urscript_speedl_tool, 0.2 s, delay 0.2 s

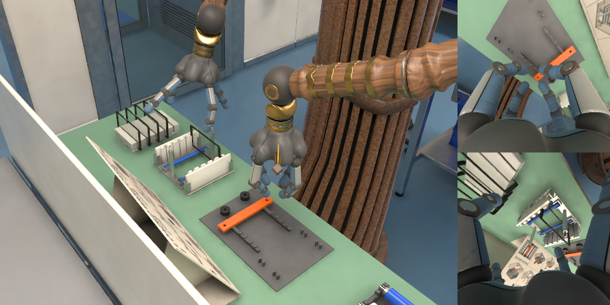R -124 781 1195, -26 94 -21, 63 0 -78, 165, tips 0 -93 179, 146 0 157, 0 92 179, -146 0 157. L 109 780 867, 0 100 1, -77 0 -64, 37, tips 0 28 179, 28 0 179, 0 -28 178, -28 0 179. Base. Camera 928, 0 62 79, 100 0 0

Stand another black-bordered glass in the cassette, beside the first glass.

speedl(in_tool([-0.011, -0.213, 0.036, 0.00, 0.00, 0.00]), a=5) # right
rq_move(39) # right
set_thumb([0.000, 0.000, 0.000]) # right
set_index([0.000, 0.000, 0.000]) # right
set_middle([0.000, 0.000, 0.000]) # right
set_ring([0.000, 0.000, 0.000]) # right
speedl(in_tool([0.000, 0.000, 0.000, 0.00, 0.00, 0.00]), a=5) # left
rq_move(206) # left
set_thumb([0.000, 0.000, 0.000]) # left
set_index([0.000, 0.000, 0.000]) # left
set_middle([0.000, 0.000, 0.000]) # left
set_ring([0.000, 0.000, 0.000]) # left
set_base([0.000, 0.000, 0.00])
